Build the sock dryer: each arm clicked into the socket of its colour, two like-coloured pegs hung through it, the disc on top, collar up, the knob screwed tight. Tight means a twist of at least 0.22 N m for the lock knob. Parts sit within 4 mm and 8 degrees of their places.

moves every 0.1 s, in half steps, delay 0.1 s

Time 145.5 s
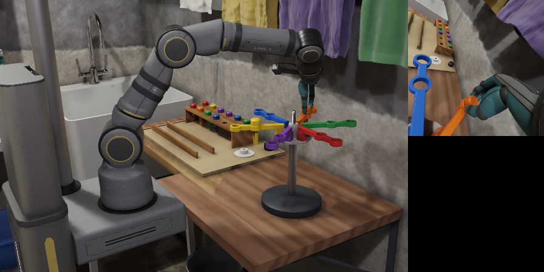C520 R564598560498600502534498594017t512524604i518554606m503554605e482548525

hold
Rt502515495i499489496m501495498
Rt500505499i500496499m500498500
Rt500499500i500501500m500501500
Rt500499500m500501500
Rt500499500i500502500m500502500
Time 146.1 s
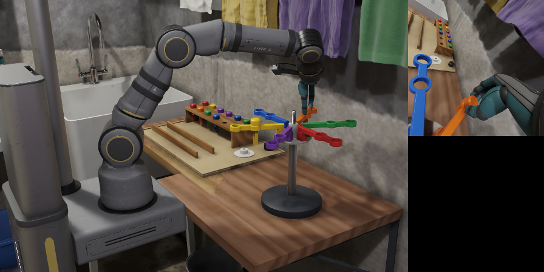C520 R564598560498600502534498594020t512522605i518555606m503554605e482548525

Rt500498500i500502500m500503500
Rt501495500i500506500m500506500
Rt501495500i500506500m500506500
hold
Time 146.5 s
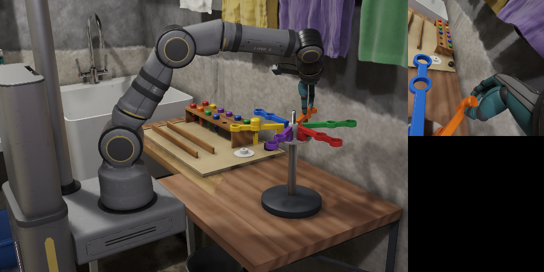C520 R564598560498600502534498594026t512520605i518558606m503558605e482548525

hold
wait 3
R500498500
R500494500
R500476500
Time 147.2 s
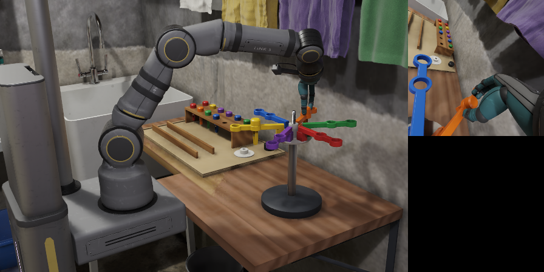C520 R564598560498600502534498594034t512516605i518563606m503562605e482548525

R499458508500504500500
R495460538500514500500
R489478567498524500500
R488506575498526498500
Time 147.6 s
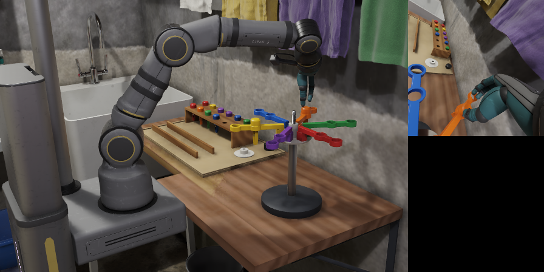C520 R564592564498600502539499592034t512516605i518563606m503562605e480547526

R489524563500524498500
R495524538
R498512518500506500500
hold
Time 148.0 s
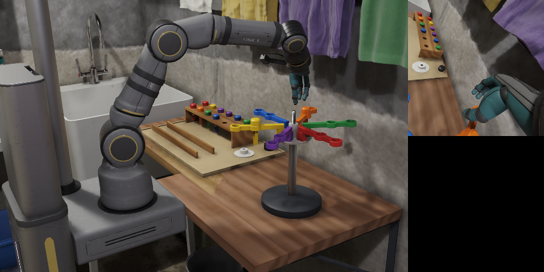C520 R562595574499600502550499586034t512516605i518563606m503562605e476545529

R500500500
hold
B500501500
B500507500
B500519500
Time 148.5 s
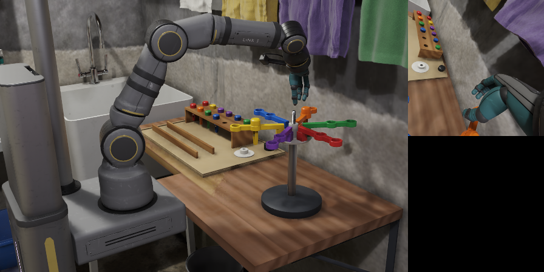C520 R562595574499600502550499586034t512516605i518563606m503562605e476545529

B500533501
B500545501
B500553501
B500559501
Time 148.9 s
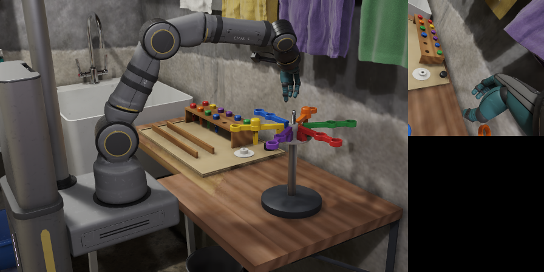C520 R556596585499600502550499587034t512516605i518563606m503562605e470545541

B500562501
B501561501
B501557501
B500549501
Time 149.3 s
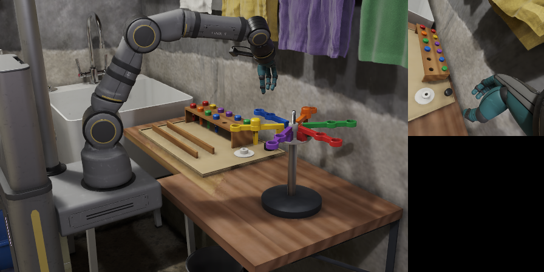C520 R542595609499600502550499587034t512516605i518563606m503562605e457545563

B500540500
B500528500
B500514500
hold
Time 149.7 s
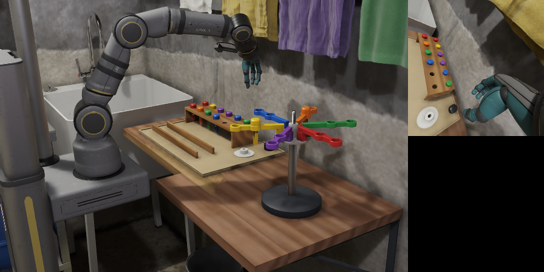C520 R533595625499600501550499587034t512516605i518563606m503562605e448545579

hold
hold
hold
hold
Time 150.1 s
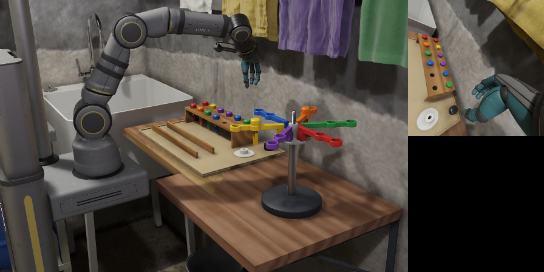C520 R533595625499600502550499587034t512516605i518563606m503562605e448545580

hold
R497514520500508500500
R494530544500516500500
R488548573500526500500
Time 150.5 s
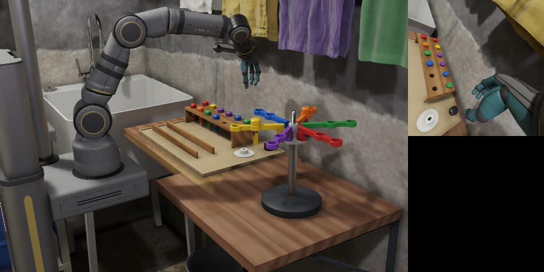C520 R533597627499600502552499586034t512516605i518563606m503562605e448545580

R486558589498532500500
R482566601498536500500
R482568605498538498500
R484570605500538498500
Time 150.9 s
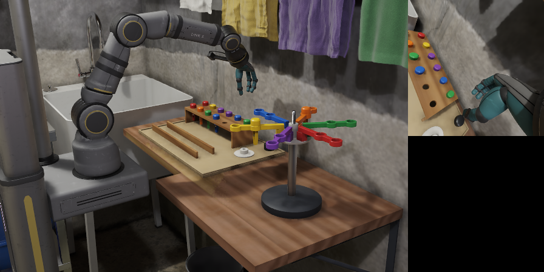C520 R530607642499600501567500574034t512516605i518563606m503562605e446545586

R484568603500538498500
R485572599500536500500
R486572589500534500500
R489574563500524500500
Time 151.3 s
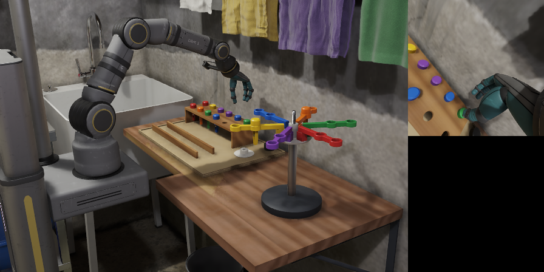C520 R527620660499600500582500557034t512516605i518563606m503562605e446550598

R493568535500514498500
R498546512500506498500
hold
hold
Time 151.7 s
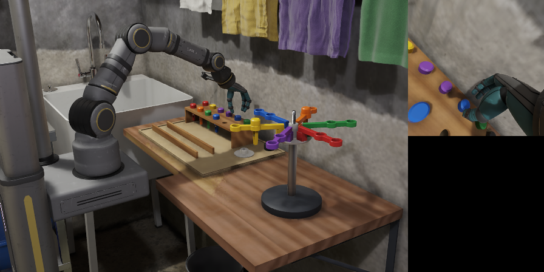C520 R526631667500600500587500549034t512516605i518563606m503562605e446555607

hold
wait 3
R503498496
hold
hold
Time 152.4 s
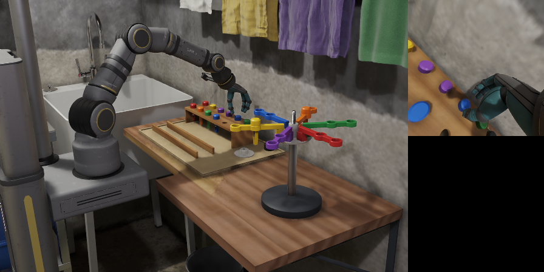C520 R526631667500600500587500549034t512516605i518563606m503562605e446555608

hold
R500512500
R500522500
R498532500
R498532500
